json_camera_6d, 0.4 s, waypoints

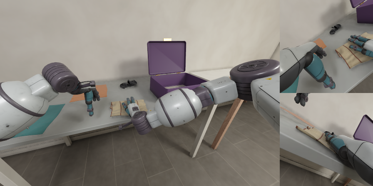R -56 159 707, -12 53 84, -17 -84 51, 35, tips 72 128 92, 38 178 119, 6 190 126. L -263 68 579, 6 84 54, 13 53 -84, 109, tips 21 7 153, 30 -122 155, 6 -123 155. Base. Head -16 28. Camera 1211, 0 -88 -47
{"right": {"position": [-0.056, 0.159, 0.707], "rotation": [-0.979, 0.077, -0.189, -0.166, -0.842, 0.514], "gripper": 0.035, "thumb": [0.072, 0.128, 0.092], "index": [0.038, 0.178, 0.119], "middle": [0.006, 0.190, 0.126]}, "left": {"position": [-0.263, 0.068, 0.579], "rotation": [0.990, -0.117, 0.080, 0.131, 0.528, -0.839], "gripper": 0.109, "thumb": [0.021, 0.007, 0.153], "index": [0.030, -0.122, 0.155], "middle": [0.006, -0.123, 0.155]}, "base": [0.000, 0.000, 0.000], "head": [-0.281, 0.485]}

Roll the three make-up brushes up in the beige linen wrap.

{"right": {"position": [-0.060, 0.152, 0.722], "rotation": [-0.979, 0.078, -0.188, -0.166, -0.840, 0.517], "gripper": 0.035, "thumb": [0.073, 0.128, 0.092], "index": [0.038, 0.176, 0.121], "middle": [0.006, 0.189, 0.126]}, "left": {"position": [-0.263, 0.068, 0.579], "rotation": [0.990, -0.118, 0.080, 0.131, 0.527, -0.840], "gripper": 0.109, "thumb": [0.021, 0.007, 0.153], "index": [0.030, -0.122, 0.155], "middle": [0.006, -0.123, 0.155]}, "base": [0.000, 0.000, 0.000], "head": [-0.281, 0.485]}
